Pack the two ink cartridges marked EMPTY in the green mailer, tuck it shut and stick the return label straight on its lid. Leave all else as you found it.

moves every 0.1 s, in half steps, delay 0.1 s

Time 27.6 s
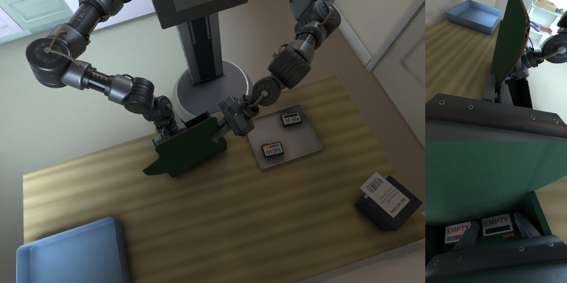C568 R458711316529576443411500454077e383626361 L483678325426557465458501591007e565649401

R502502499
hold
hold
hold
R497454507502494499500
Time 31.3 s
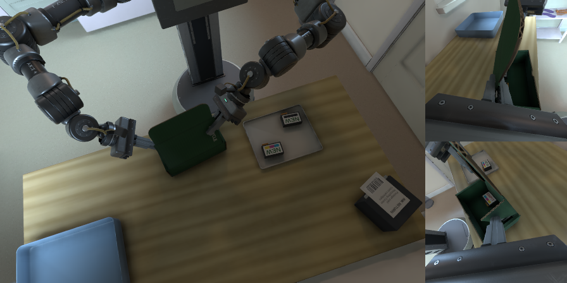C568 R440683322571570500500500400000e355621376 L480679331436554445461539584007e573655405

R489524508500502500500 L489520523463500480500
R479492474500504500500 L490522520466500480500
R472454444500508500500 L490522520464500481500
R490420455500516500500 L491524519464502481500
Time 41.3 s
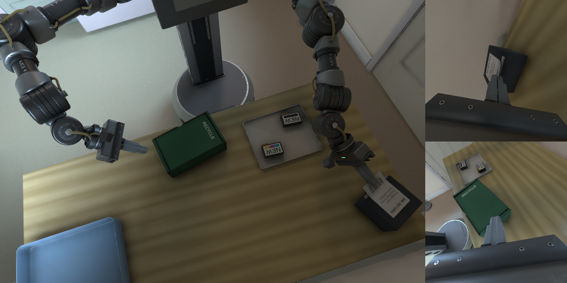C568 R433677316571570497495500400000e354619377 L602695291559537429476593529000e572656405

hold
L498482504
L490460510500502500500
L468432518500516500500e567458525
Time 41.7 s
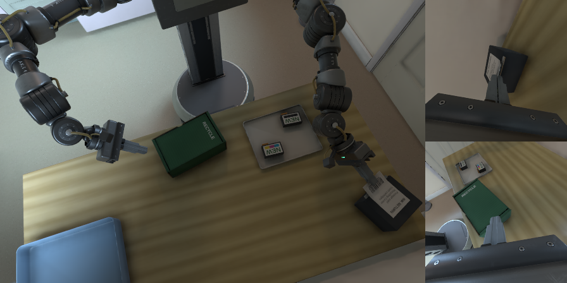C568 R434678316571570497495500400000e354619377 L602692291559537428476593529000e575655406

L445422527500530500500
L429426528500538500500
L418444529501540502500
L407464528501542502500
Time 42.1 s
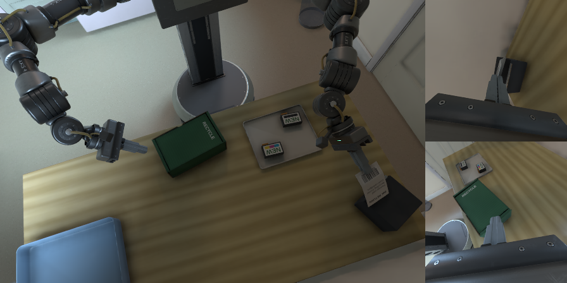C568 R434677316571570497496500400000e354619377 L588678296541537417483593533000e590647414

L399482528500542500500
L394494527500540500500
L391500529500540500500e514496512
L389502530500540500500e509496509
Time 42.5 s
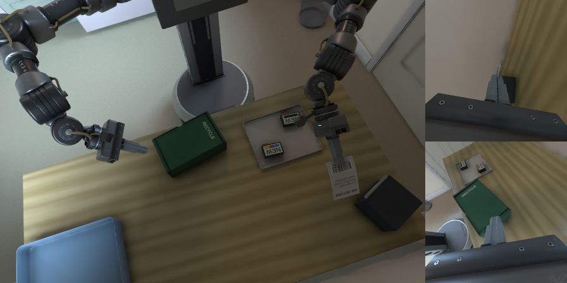C568 R434677316571570497495500400000e354619377 L568676302517537409493593537000e596646418

L387504532500540500500e510500507
L389502530501540502500e505502504
L388504533500540500500e500502500
L390502532500540500500
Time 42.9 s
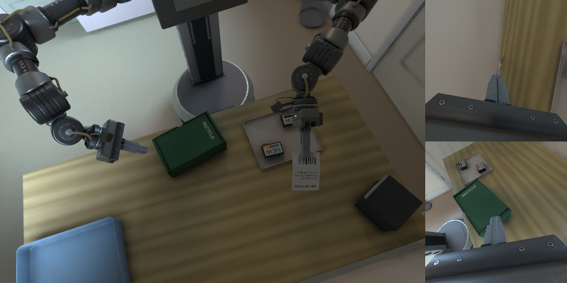C568 R434677316571570497495500400000e354619377 L546676308492537408503593537000e597646419

L388504533500540500500
L391502534501540502500
L390504535500540500500
L391502536500540500500e482498486
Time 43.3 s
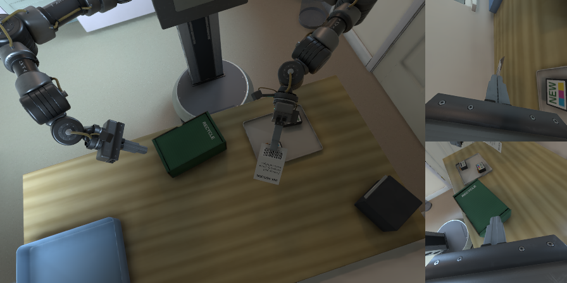C568 R434677316571570497495500400000e354619377 L523677314467538413513593535000e594648417

L391502536500540500500
L391502536500540500500
R501502502 L392502538500540500500
R508510504 L392502538501540502500
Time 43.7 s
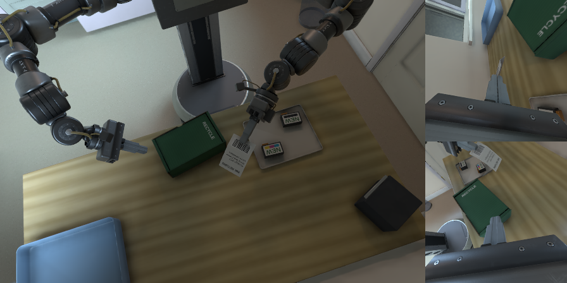C568 R434677316571570497495500400000e354620377 L501678321445538425523593530000e589648413

R513518508 L394502537501540502500
R516522508 L396504537500540500500e457496474
R517524507 L395502538500540500500e451496473
R519526509501498502500 L393502540500538500500e446494472
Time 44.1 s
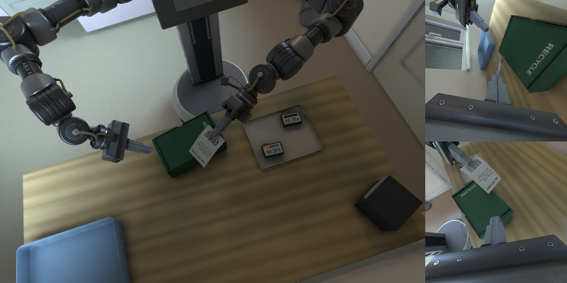C568 R437682318571570497495500400000e355621376 L480678329427538443530593523000e580648407

R516524508 L400502539500536500500
R511514505 L437502525500524500500
L475500510
R501498502
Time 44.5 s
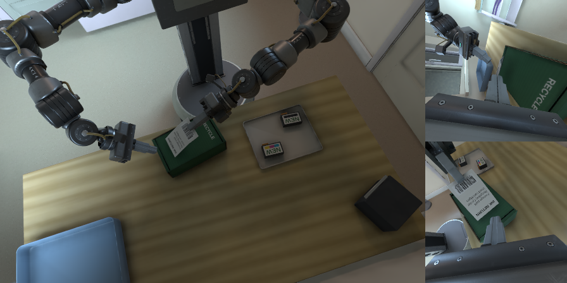C568 R439685319571571498496501400000e356623375 L466679334418538457533593518000e572647403

L503498500
hold
hold
hold
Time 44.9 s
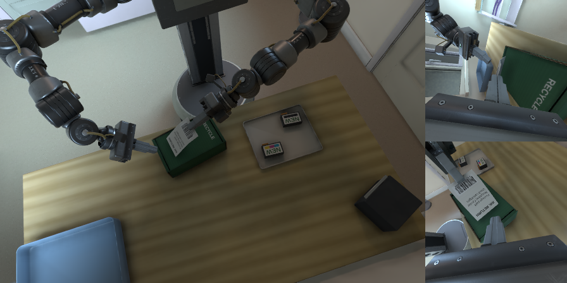C568 R439685319571571498496501400000e355623375 L466679334418538457533593518000e572647403

R500500500 L503500500
hold
hold
hold
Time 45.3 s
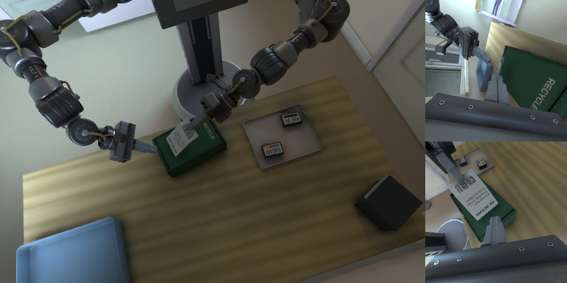C568 R439685319571571498496501400000e355623375 L466679334418538456533593518000e572647403

R517510507 L500522500
R534518517 L503542500
R547526525 L512556506
R546526523497500500500 L520554510
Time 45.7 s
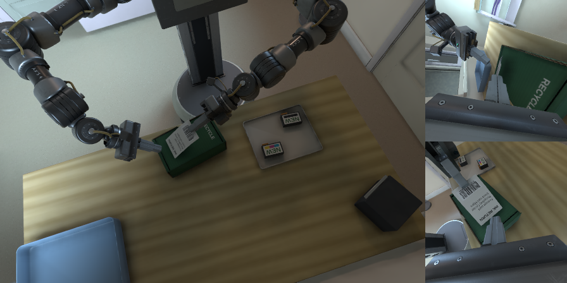C568 R444688321571571498496501400000e357624374 L467685334418538457533593518000e572652404

R546526523 L518552512
R544524523 L512542506498502501513
R532530517 L507524503
R516536508 L503508500500500500500
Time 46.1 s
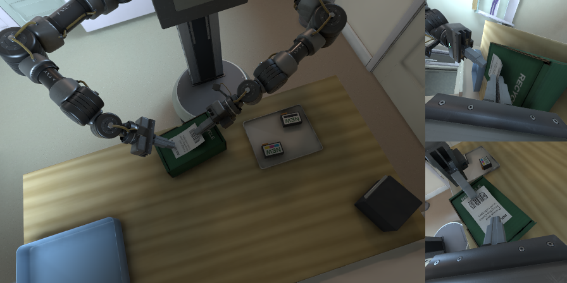C568 R452693326571571497496499400000e359627372 L470694336418537457533593517013e574658406

R505528504 L501496502
L501494502
L508492504
L519492509
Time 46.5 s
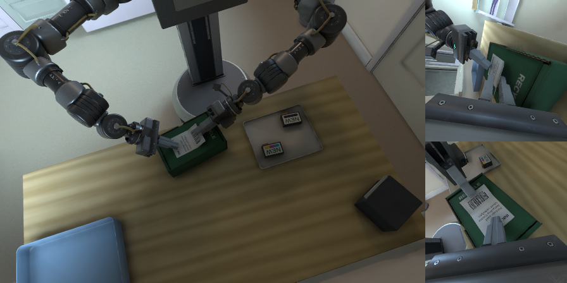C568 R453696326571570497496499400000e359629372 L470693336418537457533593517013e575657406

L540486518
R498508501 L558476530500500500523e563476529
R502494503 L574462535
R510482507 L580450539
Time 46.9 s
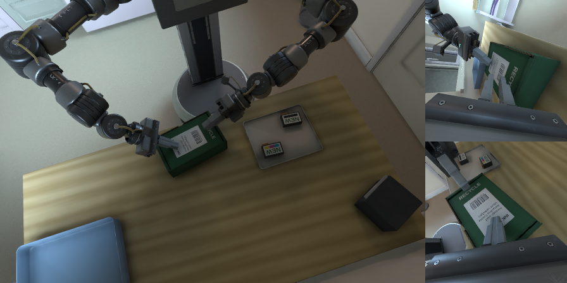C568 R453696326571570497496499400000e359629372 L481688341418537456533593517026e586653412

R536482519e514482492 L581442541
R554494528 L576442541
R546514523 L550462528
R523526511 L520486510
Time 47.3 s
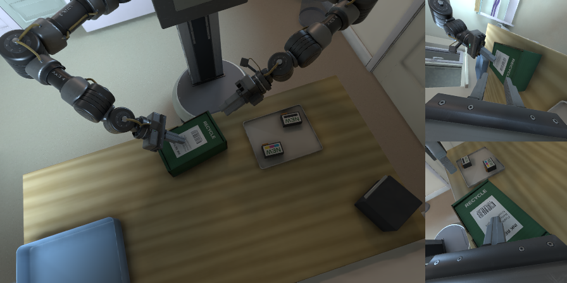C568 R462694331571571497496499400000e363627369 L496678349418537456533593517036e599646421

R503522500 L499498498
R497508500
R498496501
R505482504 L502502499
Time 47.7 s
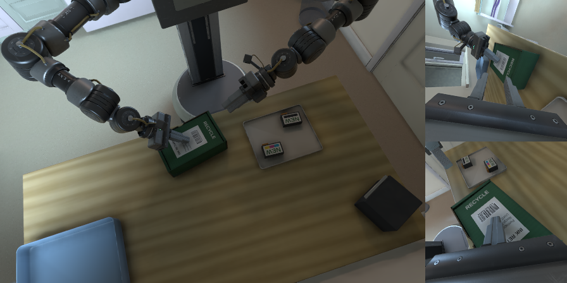C568 R462696331571570497496499400000e363628369 L495678349418537456533593517036e599646421

R532482517
R553492529
R546514526
R521524509
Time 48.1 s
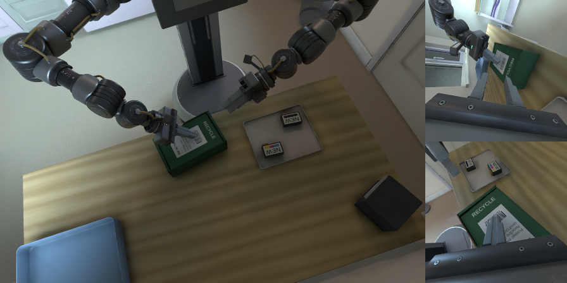C568 R470694335571571497496499400000e367628367 L495678349418537457533593517036e599646421

R504522502
R497506500
R494484499
R487456495501500502536
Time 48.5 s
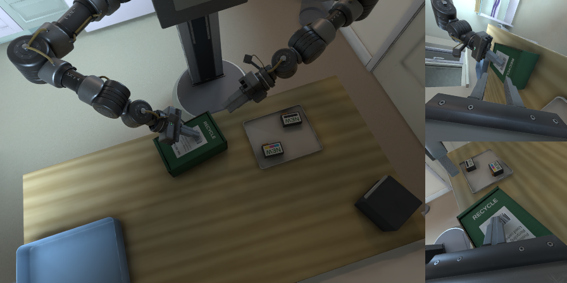C568 R470695335571571497496500400000e368628367 L495678349418537457533593517036e599646421

R464436481
R436438469e467464526
R420442461
R417444456
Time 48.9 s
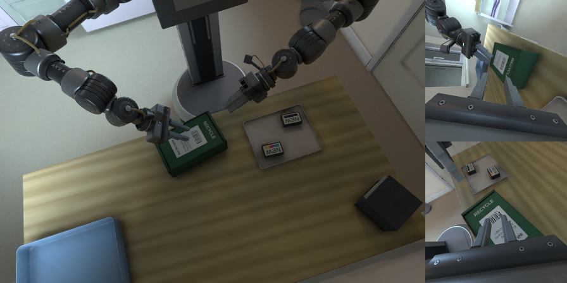C568 R460683330571570497496499400036e361622372 L495678349418537457533593517036e599646421

R418446458
R426450462
R451468476
R480486490
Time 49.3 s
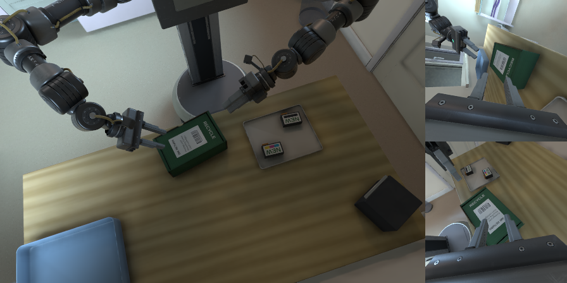C568 R445673322571570497496499400036e356618376 L495678349418537457533593517036e599646421

hold
hold
hold
hold
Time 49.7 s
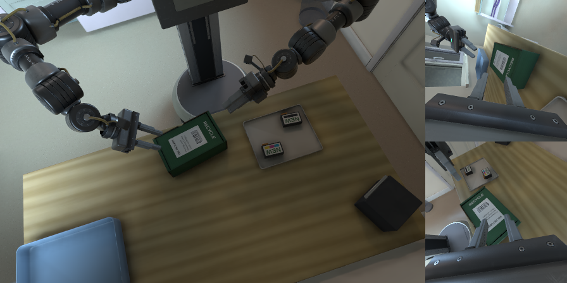C568 R445673322571571497496500400036e356618376 L495678349418537457533593517036e599646421

hold
hold
hold
hold
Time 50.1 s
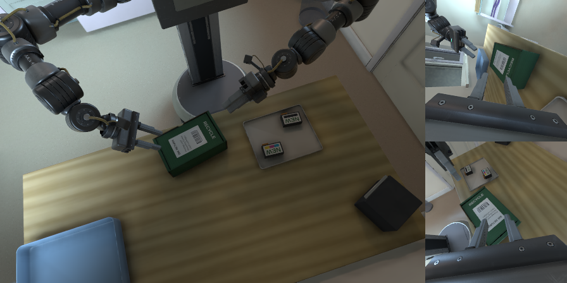C568 R445673322571571497496499400036e356618376 L495678349418537457533593517036e599646421

hold
hold
hold
hold
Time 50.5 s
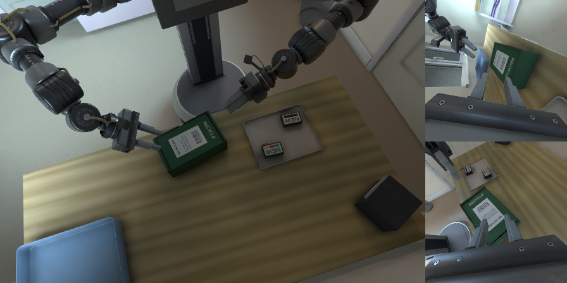C568 R445673322571571497496499400036e356618376 L495678349418537457533593517036e599646421

done
